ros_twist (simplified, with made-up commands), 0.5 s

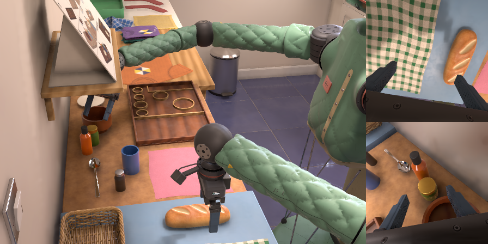R 971 -146 102, 34 63 -70, 88 -48 0, 71. L 668 429 162, 0 0 -100, 0 -100 0, 110. Base. Camera 851 1158 915, -13 -83 -55, -99 14 2

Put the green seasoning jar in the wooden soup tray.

right_twist: {linear: {x: 0.034, y: 0.056, z: -0.068}, angular: {x: 0.01, y: 0.00, z: 0.06}}
right_gripper: {position: 0.050}
left_twist: {linear: {x: 0.000, y: 0.001, z: -0.001}, angular: {x: 0.00, y: 0.00, z: 0.00}}
left_gripper: {position: 0.110}
cmd_vel: {linear: {x: 0.000, y: 0.000}, angular: {z: 0.000}}
